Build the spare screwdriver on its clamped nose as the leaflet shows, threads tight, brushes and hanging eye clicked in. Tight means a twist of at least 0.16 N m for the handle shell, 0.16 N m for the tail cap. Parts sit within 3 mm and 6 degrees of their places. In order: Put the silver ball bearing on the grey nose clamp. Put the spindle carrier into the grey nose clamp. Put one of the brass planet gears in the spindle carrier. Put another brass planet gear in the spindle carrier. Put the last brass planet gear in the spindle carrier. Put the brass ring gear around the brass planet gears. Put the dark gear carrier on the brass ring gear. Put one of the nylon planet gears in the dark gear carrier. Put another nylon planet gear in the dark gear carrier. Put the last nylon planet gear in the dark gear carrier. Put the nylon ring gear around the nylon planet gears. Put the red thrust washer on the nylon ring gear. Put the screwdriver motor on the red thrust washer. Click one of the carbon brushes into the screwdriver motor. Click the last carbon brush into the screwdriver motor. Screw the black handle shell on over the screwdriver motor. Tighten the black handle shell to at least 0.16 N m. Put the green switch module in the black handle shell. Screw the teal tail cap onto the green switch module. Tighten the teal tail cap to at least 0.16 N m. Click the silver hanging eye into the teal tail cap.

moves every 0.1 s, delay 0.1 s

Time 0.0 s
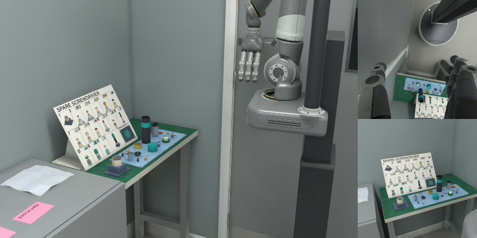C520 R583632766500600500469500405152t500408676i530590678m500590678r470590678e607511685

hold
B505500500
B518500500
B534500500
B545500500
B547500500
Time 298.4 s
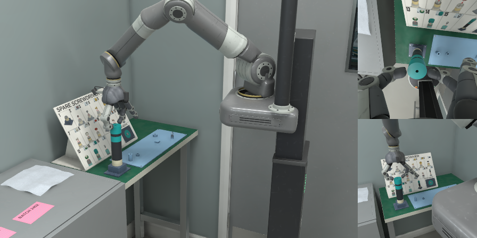C520 R436674710499600500542500591048t500463658i530615665m500534660r470620661e502547665

R500500500500499500500i500505496r500505496
R500500500500489500500i500503497r500505496
R500500500500476500500r500505496
R500500501500461500500i500502498r500501499
R501500501500450500500i500503497
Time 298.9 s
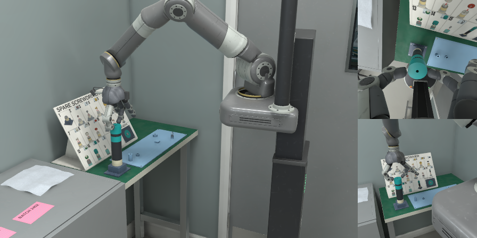C520 R436674710499600500525500597047t500464658i530622659m500534660r470624658e503545667

R500500500500445500500
R500500500500444500500
R500499500500444500500i500504496
R500500500500446500500t500502500i500503497m500497501
R500500500500455500500t500504500m500495501
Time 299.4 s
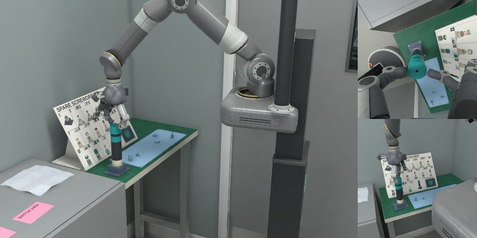C520 R436674710500600500429500571047t500464658i530622659m500534660r470624657e505540681

R500500500500467500500m500495500
R500499500500482500500t500504500i500503497m500495500
R500500500500494500500m500500499
R500500500t500504499i500502498m500495498r500498501
Ri500501499r500497502
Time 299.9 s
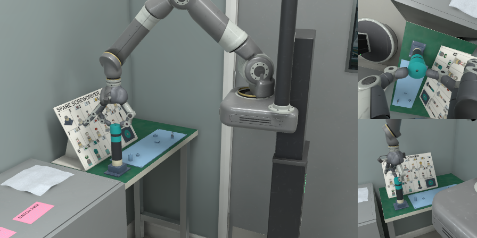C520 R436674710500600500403500525039t500467658i530621660m500530661r470624657e506539687

Ri500501499m500494498r500495504
Ri500501499
R500501500500501500500m500495499r500496503
R500501500500508500500t500503498
R500501500500515500500i500502498
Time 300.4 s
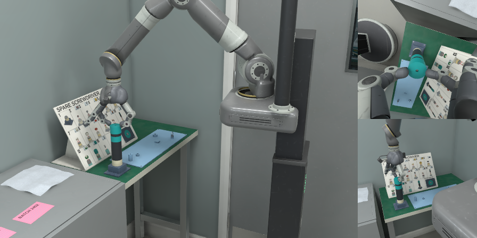C520 R436674710500600500403500526038t500468658i530618663m500529660r470619662e506539687

R500501500500512500500
Rt500505498r500499501
Ri500503498m500494498r500498502
hold
Rt500506498i500502498m500492498r500497502
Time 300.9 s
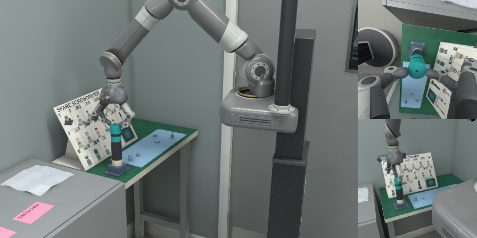C520 R436674710499600500408499539039t500467658i530616665m500529660r470617663e506539685

hold
Rt500507497i500498501m500490497r500497502
Rt500508497i500495503r500498502
Ri500494504m500489496r500497502
Rt500509497i500494504m500488496r500497502
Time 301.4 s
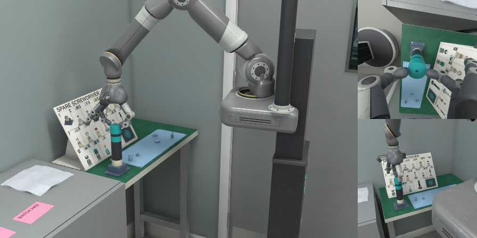C520 R436674710499600500408499539039t500467658i530616664m500529660r470613666e506539685

hold
Rt500508497m500489496r500499501
Rt500503499i500501500m500496499r500500501
Rt500499500i500502498m500501500r500501499
Rt500498500m500502500
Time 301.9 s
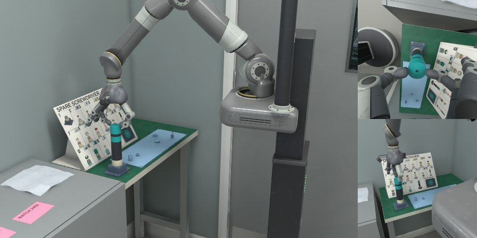C520 R436674710499600500408499539039t500467658i530611667m500529660r470611668e506539685

Rt500496500i500501499m500504500
Rt500495500m500504500
Rt500497500i500502499m500503500r500502499
Ri500507495m500502500r500508495
Ri500509494r500510493
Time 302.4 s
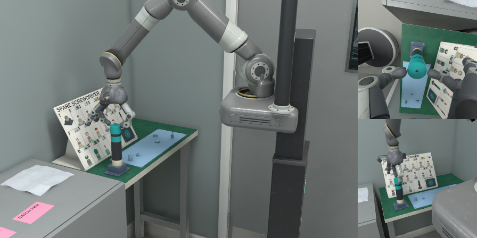C520 R436674710499600500408500540047t500463658i530613666m500533660r470612667e506539685

Ri500509493r500509493
Rr500506495
Ri500503497
Rr500502498
R500500500500499500500
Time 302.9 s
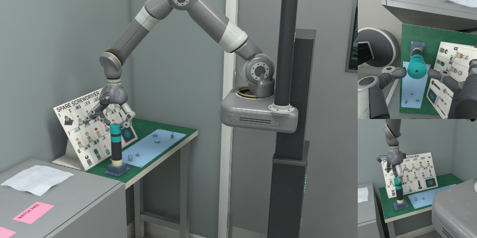C520 R436674710499600500408500540048t500463658i530624658m500534660r470624658e506539685

R500500500500489500500r500501499e500500501
R500500500500476500500r500503497
R500500500500462500500
R500500500499450500500
R501500500499445500500
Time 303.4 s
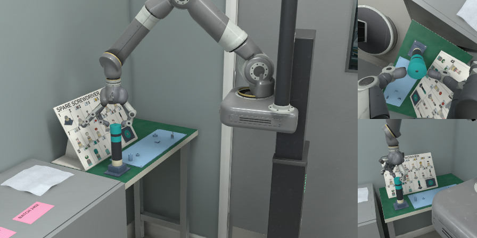C520 R436674710500600500400500495048t500463658i530624657m500534660r470622659e506539688

R501500501500444500500
R500500500500444500500
R500500500500446500500t500503500m500497500r500502498
R500500500500455500500t500505500m500495500
R500500500500467500500t500504500e501501507
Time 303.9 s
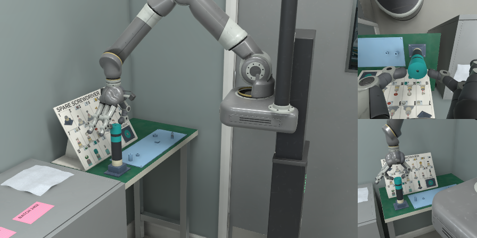C520 R436674710500600499447500415047t500463658i530624657m500534660r470622659e508538700

R500500500500482500500t500504500m500495500r500503497
Rt500506500m500501500
R500500500500500500500t500501500m500499500
R500500500t500503498i500498502m500495498r500503498
Ri500496504m500493498r500501499
